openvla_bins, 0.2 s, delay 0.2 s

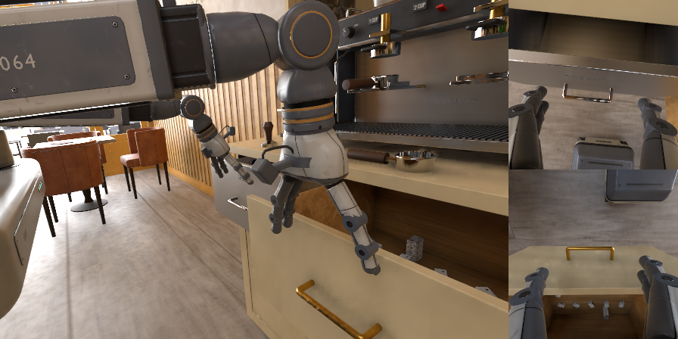R 86 91 378, 15 94 30, -59 -16 79, 126, tips 0 -75 146, 12 74 147, -12 74 147. L -60 19 864, 45 75 48, 59 15 -79, 126, tips 0 75 145, 12 -74 147, -12 -74 147. Camera 403, -7 -97 -24

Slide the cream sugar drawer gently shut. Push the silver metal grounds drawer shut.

134 144 133 129 128 125 255 128 128 128 128 128 128 128 128 128 129 144 137 136 129 116 255 128 128 128 128 128 128 128 128 128
